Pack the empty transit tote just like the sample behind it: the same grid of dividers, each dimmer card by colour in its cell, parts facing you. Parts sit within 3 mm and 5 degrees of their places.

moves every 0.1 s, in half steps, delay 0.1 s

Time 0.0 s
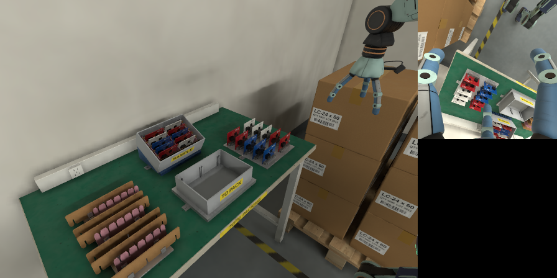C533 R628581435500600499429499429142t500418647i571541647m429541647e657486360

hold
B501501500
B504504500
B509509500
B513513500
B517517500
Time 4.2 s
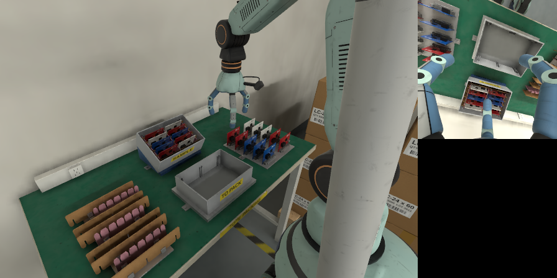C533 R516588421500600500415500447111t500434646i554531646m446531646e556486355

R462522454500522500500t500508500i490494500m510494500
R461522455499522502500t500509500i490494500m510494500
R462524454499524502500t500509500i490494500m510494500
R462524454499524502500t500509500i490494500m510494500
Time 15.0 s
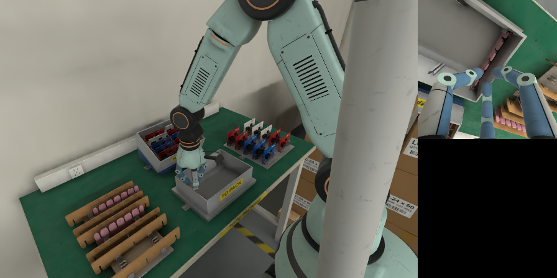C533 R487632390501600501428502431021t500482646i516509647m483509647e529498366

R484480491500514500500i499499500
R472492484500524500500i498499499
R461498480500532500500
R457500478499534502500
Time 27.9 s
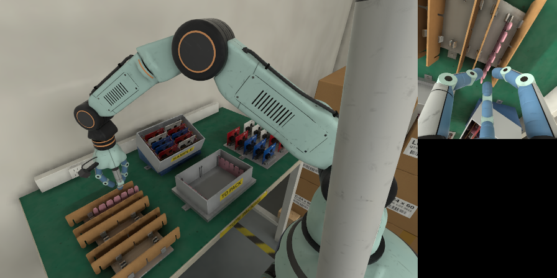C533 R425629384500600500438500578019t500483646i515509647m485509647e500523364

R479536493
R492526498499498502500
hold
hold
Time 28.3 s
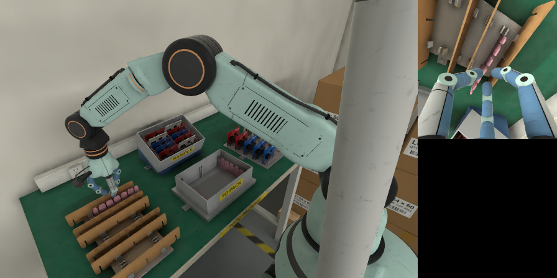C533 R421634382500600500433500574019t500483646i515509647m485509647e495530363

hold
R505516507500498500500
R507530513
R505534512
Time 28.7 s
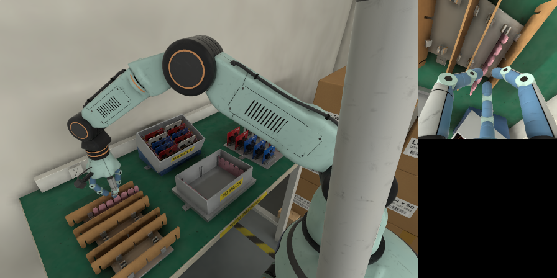C533 R422636383500600500432500573019t500483646i515509647m485509647e495530364

R502530508
R503528504
R502524501
R500516500
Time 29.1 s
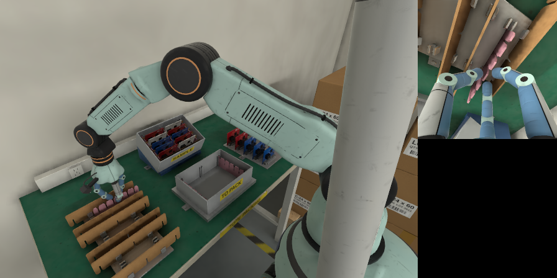C533 R422643384500600500432500573019t500483646i515509647m485509647e493533365

Rt500504500i497498500m503498500
R501502498t500506497i491495495m508495496
Rt500504500i496498499m504498500
R502500497t500504498i494497497m505497497
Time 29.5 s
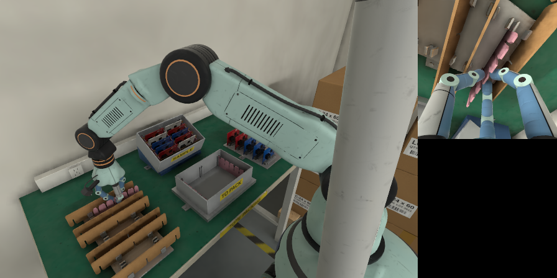C533 R422644384500600500432500573008t500487645i510506645m489506645e493534365

Rt500511494i486492491m514492491
Rt500520488i476486481m524486481
Rt500521486i477485480m523486480
Rt500520487i477486480m523486480
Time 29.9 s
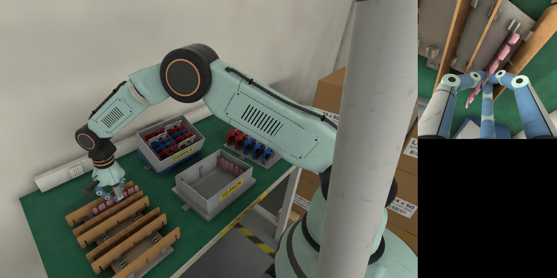C533 R422644384500600500432500573000t500491644i505504643m494504643e493534365

Rm523486481
hold
hold
R502482501
R500460500
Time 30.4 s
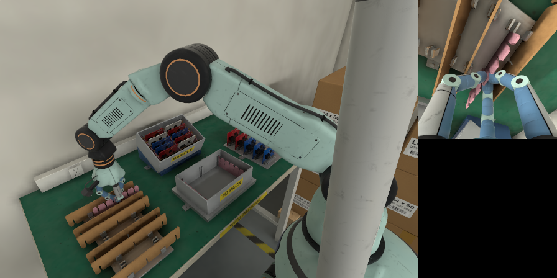C533 R422644384500600500432500573000t500491644i505504642m494504643e493534365

R501434498
R503414499
R516412504499492497500
R533422511499484497500
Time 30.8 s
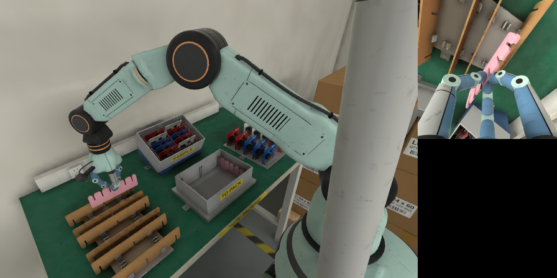C533 R423628384500600500431500573000t500491644i505504642m494504643e497527364

R552454518500476500500
R567482519500468500500
R573496520500464500500
R572498522501464498500
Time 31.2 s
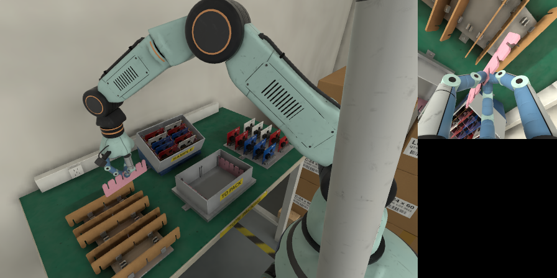C533 R436620387499600500418500557000t500491644i505504642m494504643e506515364

R572500522499464497500
R572500522499464497500
R574500523501466498500
R575500521500464500500
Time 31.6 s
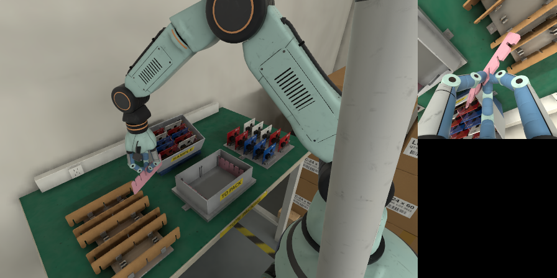C533 R452620392500600500405500532000t500491644i505504642m494504643e516507366

R573500520500464500500
R572500522501466498500
R572500522501466498500
R574500523501464498500t500519488
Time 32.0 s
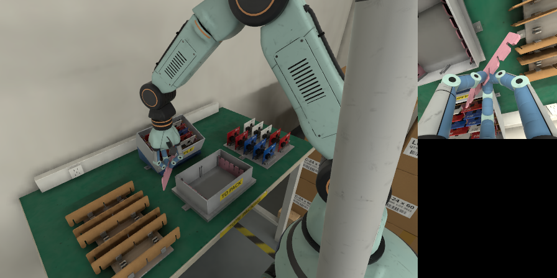C533 R468620397499600500400499506000t500491644i505504642m494504643e525500367

R574500523501464498500
R573500520499464497500
R575500521499464497500
R574502523501464498500
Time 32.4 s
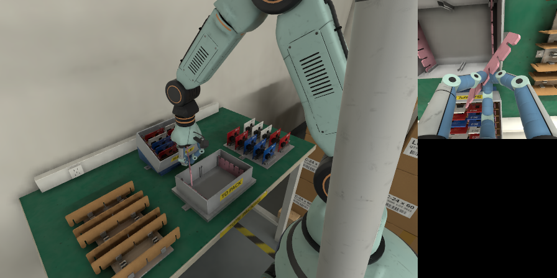C533 R485620402500600500402500478000t500491644i505504642m494504643e534496367

R575510521501464498500
R571518521501466498500
R558520519501472498500
R541516513500480500500
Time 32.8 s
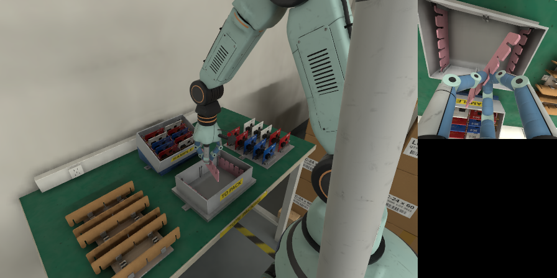C533 R501623407500600500411500454000t500491644i505504642m494504643e540493367

R522510505500488500500
R506502501501496498500
hold
hold
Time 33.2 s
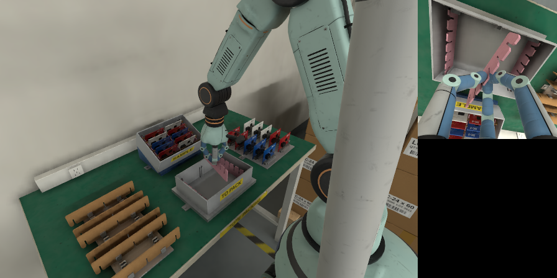C533 R505624408500600500415500447000t500491644i505504642m494504643e541493368

R499508497500498500500
R500516496500496500500
R499518497
R500516500498496499500
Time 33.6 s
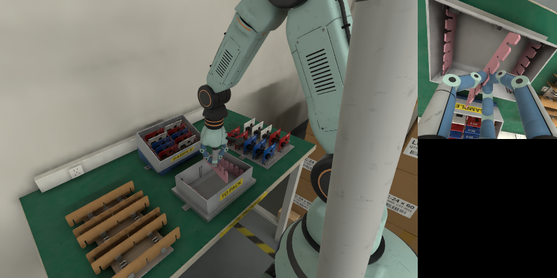C533 R505626407500600501416500446000t500491644i505504642m494504643e541494369

R500512500500486500500
R500510500499476502500
R501510498500472500500
R500510500500474500500
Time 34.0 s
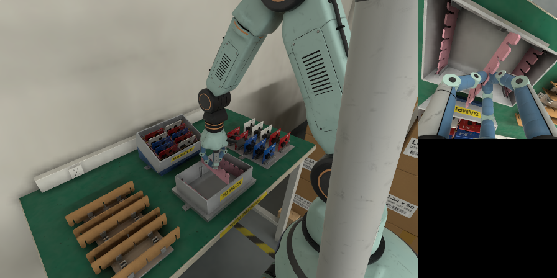C533 R504629407499600500423499436000t500491644i505504642m494504643e539495371

R500512500500484500500
R500514500
R500516500
R500520500
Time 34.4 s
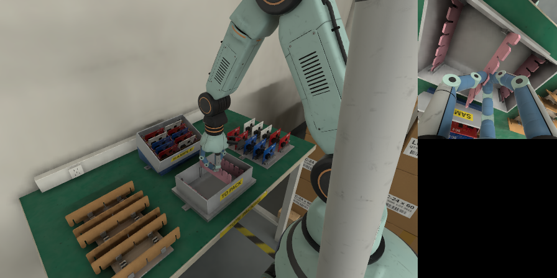C533 R505632407500600500430500429000t500491644i505504642m494504643e538496372

R500524500
R500530500
R500532500
R498530499
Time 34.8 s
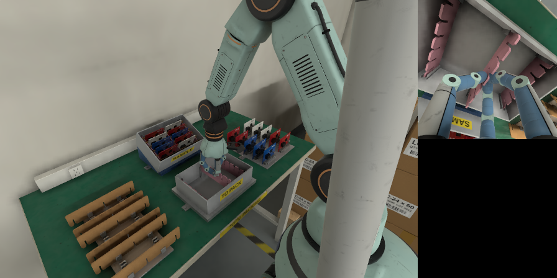C533 R505638407500600500430500429000t500491644i505504642m494504643e535499375

R498530499
R500528500
R500520500
R500510500t500515491i482489486m518489486
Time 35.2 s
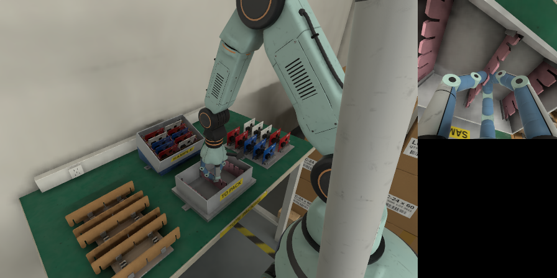C533 R505644407500600500430500429000t500491644i505504642m494504643e531503379

R500506500t500505497i494496496m506496496
Rt500499500i501500500m499500500
Rt500497500i503501500m498501500
Rt500496500i504502500m497502500
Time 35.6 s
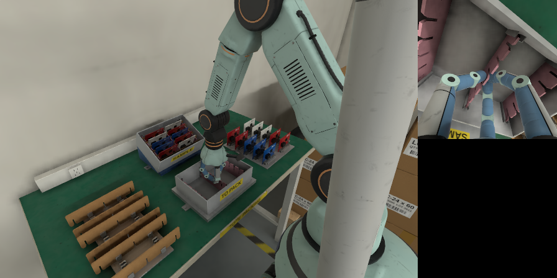C533 R504645407500600500430500429002t500489644i506505643m493505643e530504380

hold
Rm498501500
Rt500497501i504502502m495502502
Rt500496502i506503503m494503503
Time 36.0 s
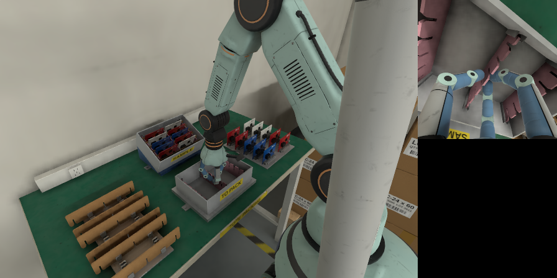C533 R504645407500600500430500429009t500485644i510507643m490506643e530504380

Rt500496502i506503503m494503503
R500498500i504501502
R500482500t500503499i497497498m504498498
R501462498t500506497i492495496m508495496
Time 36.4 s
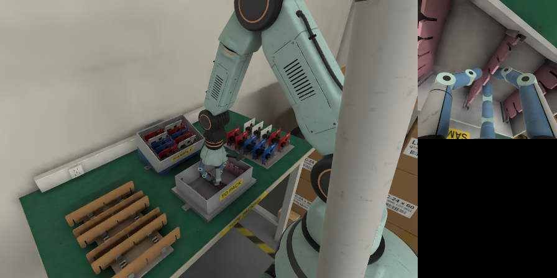C533 R504645407500600500430500429020t500481646i515509646m484509646e530504380

R499436497t500502499i496498498m504497498
R495422493500504500500t500494501i505503501m495503501
R485438478500514500500t500490502i511506503m489507503
R475466463498524499500t500492502i510506503m490506503
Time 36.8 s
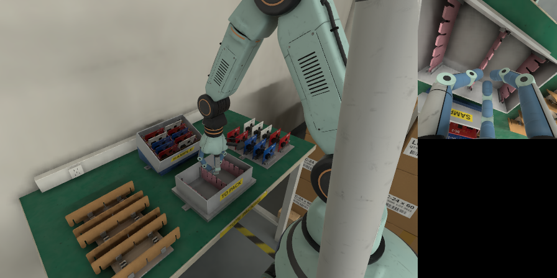C533 R504631406499600501428500431017t500481645i513508644m487508644e537497372

R467488452498530499500
R462496445500534500500
R461500442499536502500t500499500
R463500443499536502500
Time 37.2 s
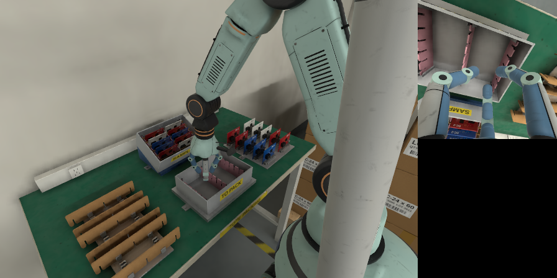C533 R496628395500600501414500449033t500476647i521512647m479512647e537494366

R461500442497536501500
R461500442497534501500
R461502442500536500500
R462500445500536500500
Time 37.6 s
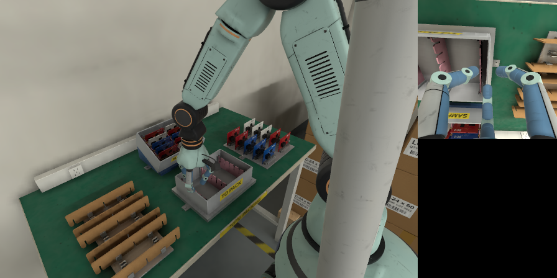C533 R488628382500600500403500474033t500475646i521512647m479512647e534494362

R461500442499536502500
R462500445499534502500
R462500445499534502500
R461500442497536501500
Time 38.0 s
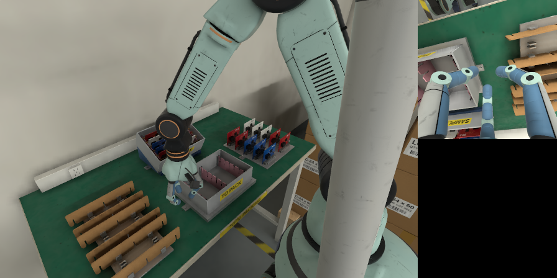C533 R479628370500600501400500501033t500475646i521512647m479512647e530495358

R461500442497536501500
R463500443499536502500
R463502443499536502500
R462500445499534502500
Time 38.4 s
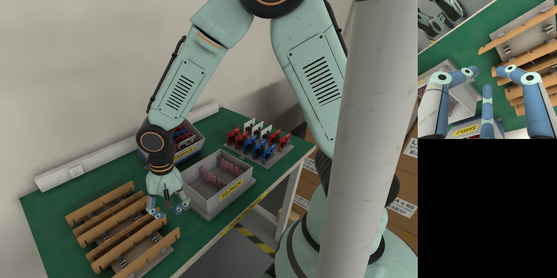C533 R471628357500600501404500528033t500475646i521512647m479512647e525497353

R461500442497534501500
R463500443497536501500t500505500i496497500m504497500
R461500442499536502500
R462500445500534500500t500505500i495497500m505497500
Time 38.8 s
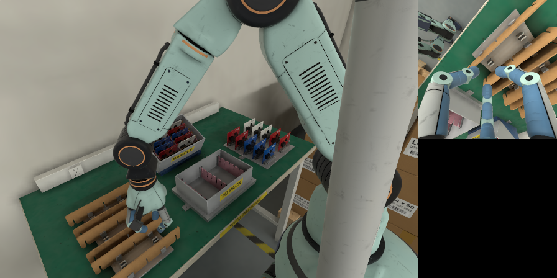C533 R463628344500600500415500553029t500478647i520511647m480511647e520499349

R465504448500532500500i497498499m504498499
R470512456499528502500t500510496i487493493m513493493
R482526471499518502500t500504499i495497498m505497498
R490534485499510502500t500509496i489494494m511494494
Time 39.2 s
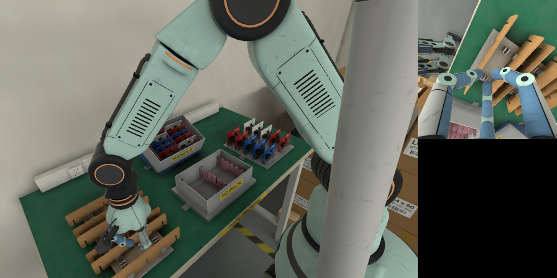C533 R456630334500600501429500571010t500486645i511506643m490506643e514502344

R496524495t500499501i502501502m498501502
Rt500495503i506504504m493504504
Rt500494503
hold
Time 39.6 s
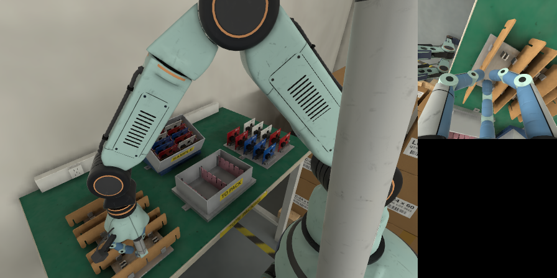C533 R455634333500600500431499572013t500484646i512507645m488507645e511505342

R502500501
R503502499505500503500
R506504497511500509500i501500500
R510506494518500517500
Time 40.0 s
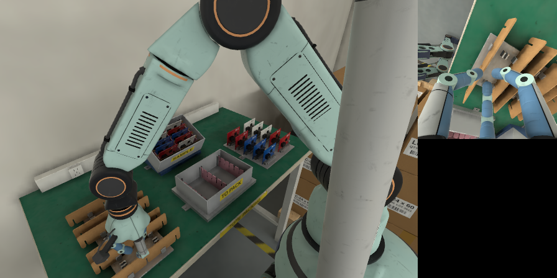C533 R455634333498600503431496572018t500483646i514509647m485509647e511505342

R511506492522500522500
R511506492521498521500
R508508493516498516500
R500520500509500509500
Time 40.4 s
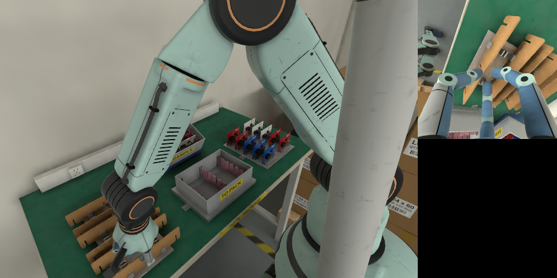C533 R457636332484597518433476570019t500483646i515509647m485509647e513503338

R495532504
R493532508
R494526506t500505500i496498500m504498500
R498516503
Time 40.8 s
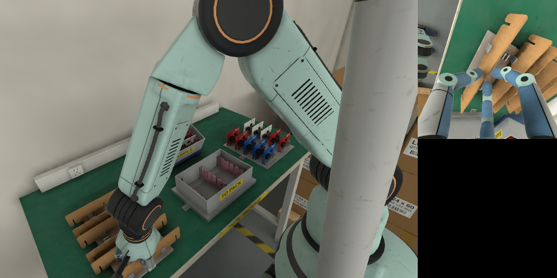C533 R456642333481596520433473569018t500483646i515509647m485509647e510506336

R499506502t500505500i496498500m505497500
Rt500505500i495497500m505497500
Rt500505500m505497500
Rt500499500i495497500m505497500
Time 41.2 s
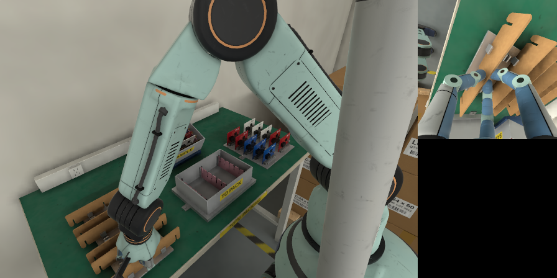C533 R456643333481596520433473569007t500489647i510506647m490506647e508507336

Rt500499499i494496499m506496499
Rt500503499i497498498m503498498
Rt500513494i487492491m513492490
Rt500523488i477486481m524486480
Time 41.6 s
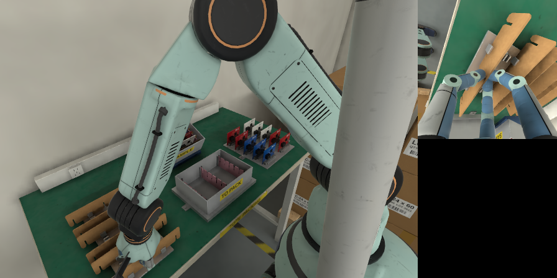C533 R456643333481596520433473569003t500488647i507505647m493505647e508507336

Rt500528482i470482472m531481472
Ri471482473m529482473
R498498503496500495500
R495496504491500491500t500525483
R493496508486500488500
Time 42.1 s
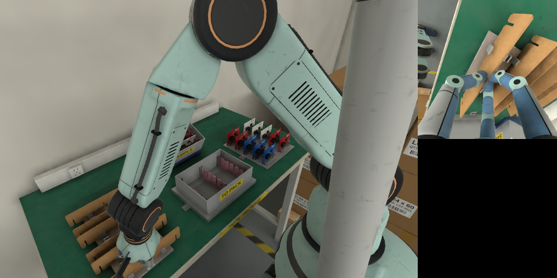C533 R456643333483597519433475570000t500492646i505505646m495505646e508507337

R493492508486500488500
R495478504490500492500
R496464503494500494500
R494444506493500492500
